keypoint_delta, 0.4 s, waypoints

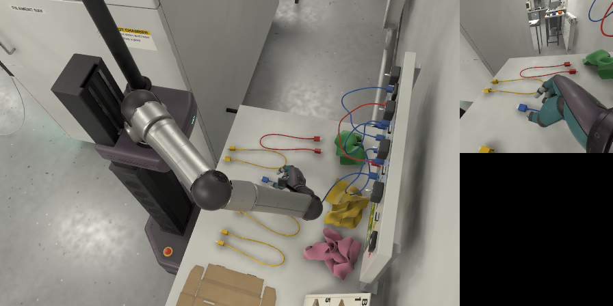R -12 1226 613, -64 70 31, 43 0 90, 19, tips 15 23 124, 15 71 125, 6 43 74, -10 40 66, -21 39 59. Base. Camera 1276, -12 85 51, 99 14 0

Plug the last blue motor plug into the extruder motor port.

R468524520500501496494501489t500499500i500500500m500500500r500499499l500500500 B500500500
